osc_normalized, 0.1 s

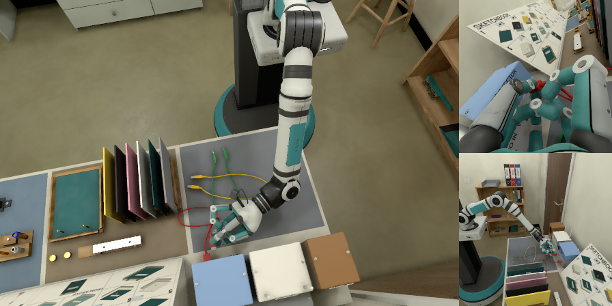R 745 -374 94, 42 -90 -12, -10 8 -99, 7, tips 0 -10 148, 26 -8 108, 6 10 147, -6 10 147, 20 6 93. Base. Camera 859 -324 927, -40 4 -91, 19 98 -4

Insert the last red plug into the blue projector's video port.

[0.050, -0.003, 0.004, 0.000, 0.000, 0.000, 1.00, 0.000, 0.000, 0.000, 0.000, 0.000, 0.000, 0.000, 0.000, 0.000, 0.000, 0.000, 0.000, 0.000, 0.000, 0.000, 0.000, 0.000, 0.000]
